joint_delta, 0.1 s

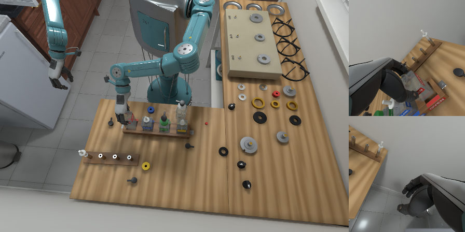R joints 114 33 -120 86 73 -49 62, 629 -189 190, 0 0 -100, 100 4 0, 30, tips 15 24 125, 24 69 126, 6 69 125. L joints 98 21 -105 84 50 -83 96, 609 152 142, 3 11 -99, -89 -44 -8, 46, tips 16 -15 125, 24 -76 125, 7 -76 125. Torso joints 319. Base. Camera 791 530 893, -37 -22 -90, -52 85 1

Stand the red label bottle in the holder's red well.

R500500500500500500501501t500500500i500500500m500500500 L494478484493476481512485t502472494i498514498m500513497
